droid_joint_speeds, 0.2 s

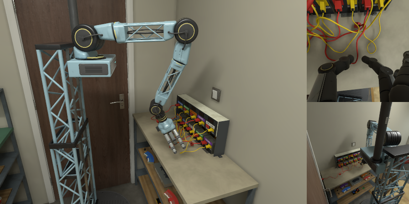R joints 12 80 8 123 0 -49 72, 549 -5 74, 45 4 -89, 10 -100 1, 21, tips 0 -24 176, 30 125 157, 0 21 178, -30 123 159. Torso joints 954. Base. Camera 285 -1076 737, 11 94 -34, 99 -11 2

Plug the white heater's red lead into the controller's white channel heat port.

[0.00, 0.06, 0.00, -0.11, 0.00, 0.05, -0.01, 0.86, 0.000, 0.000, 0.000, 0.000, 0.000, 0.000, 0.000, 0.000, 0.000, 0.000, 0.000, 0.000, 0.000, 0.000, 0.000, 0.00]
